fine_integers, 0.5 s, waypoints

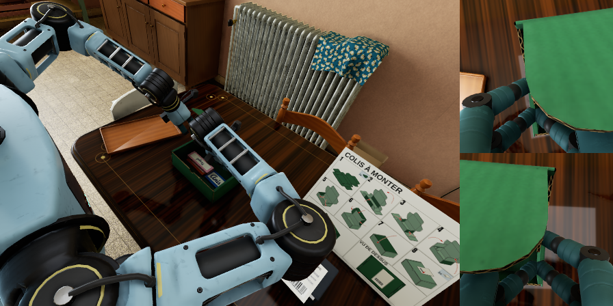R 499 -35 163, 44 3 -90, 13 -99 3, 0, tips 20 -3 130, 19 10 131, -19 5 130, -19 -4 131. L 495 165 162, 45 -1 -90, -9 -100 -4, 0, tips 20 2 129, 19 -10 131, -19 -5 130, -19 4 130. Base. Camera 125 -350 715, 53 44 -72, 73 -67 13
49933,-3460,16317,-30506,-2063,-7185,0,2033,-259,13010,1857,953,13088,-1857,537,13027,-1857,-401,13067,49489,16547,16248,-30417,1548,-7164,0,2005,221,12910,1857,-999,13060,-1857,-548,13013,-1857,392,13027,0,0,0

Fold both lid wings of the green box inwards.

47168,-3865,12066,-29017,-1647,-12287,0,1909,1964,11602,1857,-2836,10342,-1857,-2727,10461,-1857,3054,10284,46601,16416,11864,-28717,1154,-12160,0,1804,-1771,11712,1957,2612,10453,-1857,2697,10444,-1857,-3004,10427,4,-5,-4
